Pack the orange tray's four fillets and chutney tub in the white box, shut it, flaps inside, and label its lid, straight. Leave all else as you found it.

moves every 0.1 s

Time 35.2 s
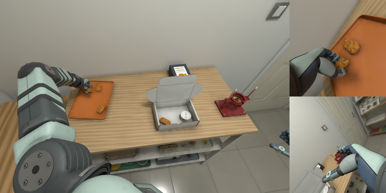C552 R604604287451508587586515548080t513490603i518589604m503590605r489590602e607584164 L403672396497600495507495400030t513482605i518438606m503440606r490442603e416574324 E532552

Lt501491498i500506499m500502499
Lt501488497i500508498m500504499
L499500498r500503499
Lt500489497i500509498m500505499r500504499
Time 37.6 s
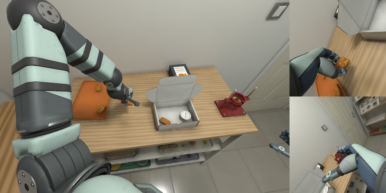C552 R604604287451508587586515548080t513490603i518589604m503590605r489590602e607584164 L479644351491599495473493404026t513480604i518440605m503442605r489445602e443532321 E532552

L557499468498506498500e555497503
L559501473498506498500t499489498i499507499e555501501
L561504480498506498500
L563507487497507498500
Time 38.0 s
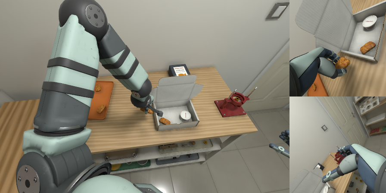C552 R604604287451508587586515548080t513490603i518589604m503590605r489590602e607584164 L505645341493599493464491407026t513480604i517441605m503442605r489445602e467532321 E532552

L563508494497508498500
L563509499497508499500
L561510502497508499500
L553509503497507499500
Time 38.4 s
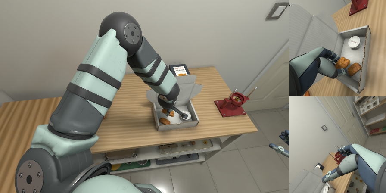C552 R603604287451508587586516548080t513490603i518589604m503590605r489590602e606584164 L532649340493599489454487412026t512480604i517441605m503442605r489445602e484539319 E532552

L540507502498505499500
L524504501499503499500
L510501500
hold
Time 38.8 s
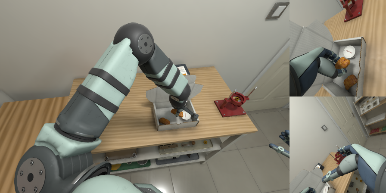C552 R603604287451508587586515548080t513490603i518589604m503590605r489590602e606584164 L541651341493599488450486414026t512480604i517441605m503442605r489445602e491543318 E532552

hold
hold
hold
L498515501
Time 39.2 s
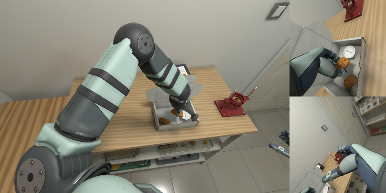C552 R603604287451508587586515548080t513490603i518589604m503590605r489590602e606584164 L541651341493599488450486414026t512480604i517441605m503442605r489445602e491543318 E532552

L498530501
L498539500500501500500
L499538500
L499531499
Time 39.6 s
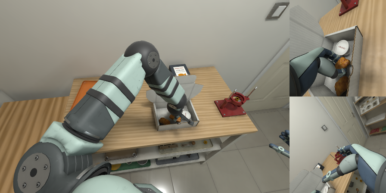C552 R603604287451508587586516548080t513490603i518589604m503590605r489590602e606584164 L541667341492599488450486415026t512480604i517441605m503442605r489445602e495555320 E532552

L498520499
L498509499
hold
L499500500
hold
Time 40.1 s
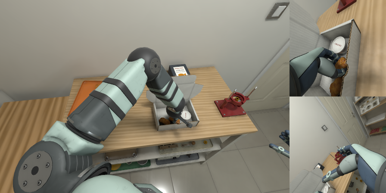C552 R603604287451508587586515548080t513490603i518589604m503590605r489590602e606584164 L541671341493599488450486415026t512480604i517441605m503442605r489445602e497560321 E532552

Lt499491498i500505499
Lt500497500i500502500m500501500r500501500
L499498499t500501500i500499500m500499500r500499500
L499497499
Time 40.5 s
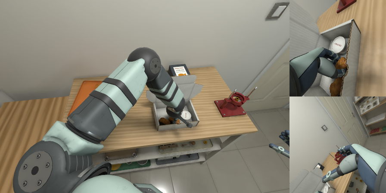C552 R603604287451508587586515548080t513490603i518589604m503590605r489590602e606584164 L541671341493599488450486415029t512482605i517440605m503441605r489444603e496560320 E532552

Li500499500m500499500r500499500
L499498500t500501500i500499500m500499500r500499500
L498495500t500503500i500497500m500497500r500497500
L498483500t500507500i500493500m500493500r500492500
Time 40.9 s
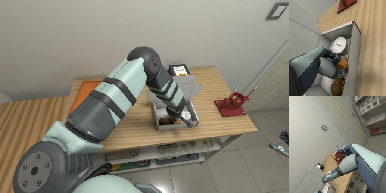C552 R603604287451508587586515548080t513490603i518589604m503590605r489590602e606584164 L540669341492599488450486415034t512484605i517437605m503439605r489442603e496559320 E532552

L497470500t500507500i500493500m500492500r500489500
L493456499500499500500r500491500
L484450498501498501500e478460496
L465461496501496502500e472465499
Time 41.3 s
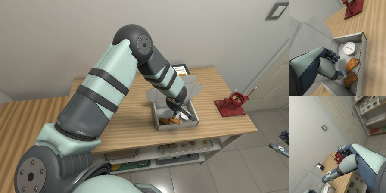C552 R603604287451508587586515548080t513490603i518589604m503590605r489590602e606584164 L536651341493599489451487414046t512490605i517431605m503432605r489432603e490545319 E532552

L446478495501495502500i501500500
L437487494502494502500
L436490495502494503500
L436492497502494503500
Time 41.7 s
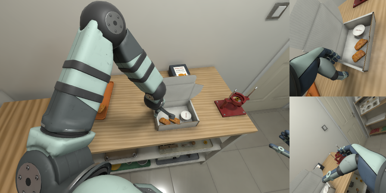C552 R603604287451508587586515548080t513490603i518589604m503590605r489590602e607584164 L511646339490599491459487410046t512490605i518431605m503432605r489431603e476534319 E532552

L437494501503495503500
L437497507503496503500
L438499514504496503500
L440503520504497503500
